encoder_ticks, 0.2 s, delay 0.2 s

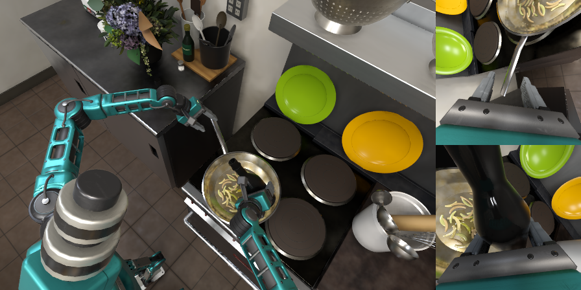R joints 104 29 -110 107 -133 51 26, 560 -26 129, 71 29 -64, 70 -38 60, 72. L joints 86 64 -83 92 -87 52 -82, 584 298 129, 55 -36 -75, -75 17 -64, 57. Torso joints 221. Camera 235 -146 930, 34 37 -86, 79 -61 5
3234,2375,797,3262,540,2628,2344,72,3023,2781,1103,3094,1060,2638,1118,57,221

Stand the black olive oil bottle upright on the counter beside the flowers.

3213,2344,836,3195,721,2475,2258,62,3074,2805,1133,3171,1093,2709,1360,57,221
